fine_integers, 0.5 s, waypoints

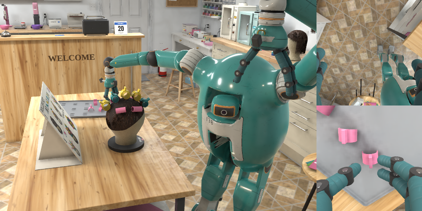R 54 -825 69, -1 0 -100, -97 -24 2, 24, tips 0 -21 145, 12 20 147, -12 20 147. L 468 315 496, 0 0 -100, 0 -100 0, 126, tips 0 75 145, 12 -74 147, -12 -74 147. Base. Camera 1248 671 722, -69 -64 -34, -68 73 2
5371,-82530,6876,24592,-19346,-135,2411,0,-2115,14538,1152,2026,14670,-1151,1988,14656,46751,31471,49637,-31391,-23,9,12610,0,7513,14545,1151,-7406,14654,-1152,-7406,14654,0,0,0

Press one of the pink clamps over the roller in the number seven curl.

5335,-82471,4704,24501,-19438,-103,618,0,-1152,14537,1151,1092,14675,-1152,1054,14661,46768,31464,49635,-31391,-21,11,12610,0,7513,14545,1152,-7406,14654,-1151,-7406,14654,-3,-2,-4
